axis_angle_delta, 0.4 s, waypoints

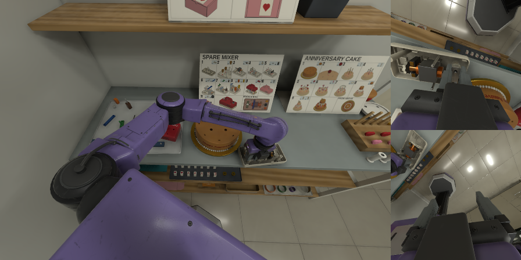R 341 -319 375, 0 0 -100, 0 -100 0, 94. L 458 -40 50, -1 0 -100, -61 79 0, 21. Base. Head 31 55. Camera 112 37 625, 49 29 -82, 52 -86 0

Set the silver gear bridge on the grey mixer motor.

right position: 0.0 0.0 0.0
left position: 0.0 0.0 0.0; rotation: -0.15 -0.97 -0.19 0.1; gripper: 3.6
base: 0.0 0.0 0.0
head: -0.1 0.0
